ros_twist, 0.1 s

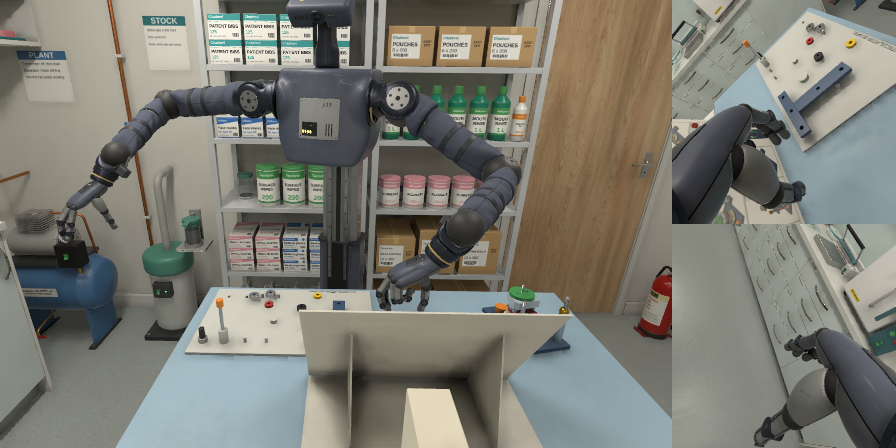R 475 -541 185, 0 0 -100, 91 -42 0, 96, tips 15 -12 123, 21 106 124, 4 106 125, -13 107 122, -28 104 102. L 461 334 130, 1 0 -100, -23 97 0, 55, tips 15 -11 124, 23 -82 125, 7 -82 125, -10 -40 66, -22 -39 59. Base. Camera 1217 436 615, -88 -30 -37, -33 94 1

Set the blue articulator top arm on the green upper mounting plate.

right_twist: {linear: {x: 0.000, y: 0.000, z: 0.000}, angular: {x: 0.00, y: 0.00, z: 0.00}}
right_gripper: {position: 0.096}
right_thumb: {thumb_x: 0.000, thumb_y: 0.000, thumb_z: 0.000}
right_index: {index_x: 0.000, index_y: 0.000, index_z: 0.000}
right_middle: {middle_x: 0.000, middle_y: 0.000, middle_z: 0.000}
right_ring: {ring_x: 0.000, ring_y: 0.000, ring_z: 0.000}
right_little: {little_x: 0.000, little_y: 0.000, little_z: 0.000}
left_twist: {linear: {x: -0.003, y: -0.229, z: -0.066}, angular: {x: -0.08, y: 0.00, z: 0.07}}
left_gripper: {position: 0.055}
left_thumb: {thumb_x: 0.000, thumb_y: 0.000, thumb_z: 0.000}
left_index: {index_x: 0.000, index_y: 0.000, index_z: 0.000}
left_middle: {middle_x: 0.000, middle_y: 0.000, middle_z: 0.000}
left_ring: {ring_x: 0.000, ring_y: 0.000, ring_z: 0.000}
left_little: {little_x: 0.000, little_y: 0.000, little_z: 0.000}
cmd_vel: {linear: {x: 0.000, y: 0.000}, angular: {z: 0.00}}
